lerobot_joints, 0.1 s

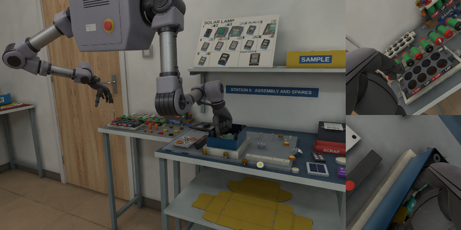R joints -19 7 114 -3 -84 0, 280 -337 65, -43 -17 -89, 90 -4 -43, 13, tips 14 27 124, 22 67 126, 5 44 64, -12 41 58, -27 39 52. L joints -53 51 136 0 -46 51, 275 360 178, 0 0 -100, -100 0 0, 96, tips 15 12 123, 26 -105 124, 5 -106 125, -16 -106 122, -40 -102 103. Torso joints 569. Base. Camera -826 -715 451, 85 48 -23, 48 -87 -3
{"right_j1.pos": -18.9, "right_j2.pos": 6.9, "right_j3.pos": 114.1, "right_j4.pos": -3.2, "right_j5.pos": -84.0, "right_j6.pos": -0.1, "right_grip.pos": 14, "right_thumb_x.pos": 13.9, "right_thumb_y.pos": 27.2, "right_thumb_z.pos": 124.0, "right_index_x.pos": 22.3, "right_index_y.pos": 67.3, "right_index_z.pos": 125.7, "right_middle_x.pos": 5.0, "right_middle_y.pos": 43.9, "right_middle_z.pos": 64.0, "right_ring_x.pos": -11.6, "right_ring_y.pos": 41.0, "right_ring_z.pos": 57.6, "right_little_x.pos": -27.4, "right_little_y.pos": 38.5, "right_little_z.pos": 52.3, "left_j1.pos": -52.6, "left_j2.pos": 51.4, "left_j3.pos": 135.7, "left_j4.pos": 0.5, "left_j5.pos": -46.0, "left_j6.pos": 51.1, "left_grip.pos": 100, "left_thumb_x.pos": 15.0, "left_thumb_y.pos": 12.0, "left_thumb_z.pos": 123.1, "left_index_x.pos": 25.9, "left_index_y.pos": -105.4, "left_index_z.pos": 124.4, "left_middle_x.pos": 5.0, "left_middle_y.pos": -106.2, "left_middle_z.pos": 125.3, "left_ring_x.pos": -16.1, "left_ring_y.pos": -106.4, "left_ring_z.pos": 121.7, "left_little_x.pos": -39.7, "left_little_y.pos": -102.0, "left_little_z.pos": 103.2, "t1.pos": 568.8, "forward.pos": 0.0, "left.pos": 0.0, "turn_left.pos": 0.0}

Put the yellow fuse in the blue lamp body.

{"right_j1.pos": -18.8, "right_j2.pos": 7.1, "right_j3.pos": 115.2, "right_j4.pos": -3.0, "right_j5.pos": -85.3, "right_j6.pos": -0.1, "right_grip.pos": 0, "right_thumb_x.pos": 16.0, "right_thumb_y.pos": 36.5, "right_thumb_z.pos": 122.1, "right_index_x.pos": 21.3, "right_index_y.pos": 57.5, "right_index_z.pos": 122.6, "right_middle_x.pos": 5.0, "right_middle_y.pos": 44.9, "right_middle_z.pos": 62.9, "right_ring_x.pos": -11.5, "right_ring_y.pos": 41.5, "right_ring_z.pos": 56.4, "right_little_x.pos": -27.2, "right_little_y.pos": 38.7, "right_little_z.pos": 51.6, "left_j1.pos": -52.6, "left_j2.pos": 51.5, "left_j3.pos": 135.7, "left_j4.pos": 0.5, "left_j5.pos": -46.0, "left_j6.pos": 51.1, "left_grip.pos": 100, "left_thumb_x.pos": 15.0, "left_thumb_y.pos": 11.9, "left_thumb_z.pos": 123.1, "left_index_x.pos": 25.9, "left_index_y.pos": -105.4, "left_index_z.pos": 124.4, "left_middle_x.pos": 5.0, "left_middle_y.pos": -106.2, "left_middle_z.pos": 125.3, "left_ring_x.pos": -16.1, "left_ring_y.pos": -106.3, "left_ring_z.pos": 121.7, "left_little_x.pos": -39.7, "left_little_y.pos": -102.0, "left_little_z.pos": 103.2, "t1.pos": 568.8, "forward.pos": 0.2, "left.pos": 0.0, "turn_left.pos": 0.0}
